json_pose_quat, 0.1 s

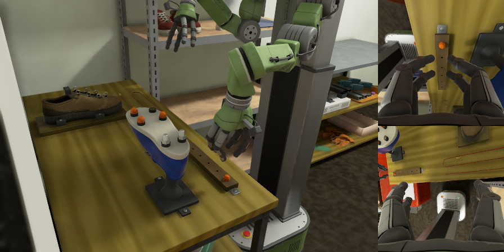R 345 -163 268, 37 32 -87, 0 -94 -34, 126, tips 18 -74 147, 18 74 147, -18 74 147, -18 -74 147. L 449 320 101, 0 -18 -98, 100 0 0, 24, tips 19 20 147, 18 -20 146, -18 -20 146, -18 20 146. Base. Camera 872 879 538, -43 -77 -47, -88 47 2
{"right": {"position": [0.345, -0.163, 0.268], "rotation": [0.170, -0.967, 0.034, -0.185], "gripper": 0.126, "thumb": [0.018, -0.074, 0.147], "index": [0.018, 0.074, 0.147], "middle": [-0.018, 0.074, 0.147], "ring": [-0.018, -0.074, 0.147]}, "left": {"position": [0.449, 0.320, 0.101], "rotation": [0.062, 0.704, 0.705, -0.064], "gripper": 0.024, "thumb": [0.019, 0.020, 0.147], "index": [0.018, -0.020, 0.146], "middle": [-0.018, -0.020, 0.146], "ring": [-0.018, 0.020, 0.146]}, "base": [0.000, 0.000, 0.000]}

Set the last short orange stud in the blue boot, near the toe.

{"right": {"position": [0.344, -0.163, 0.268], "rotation": [0.170, -0.967, 0.033, -0.186]}, "left": {"position": [0.450, 0.320, 0.074], "rotation": [0.068, 0.670, 0.737, -0.056], "gripper": 0.025, "thumb": [0.019, 0.021, 0.146], "index": [0.018, -0.021, 0.146], "middle": [-0.018, -0.020, 0.147], "ring": [-0.018, 0.019, 0.146]}}
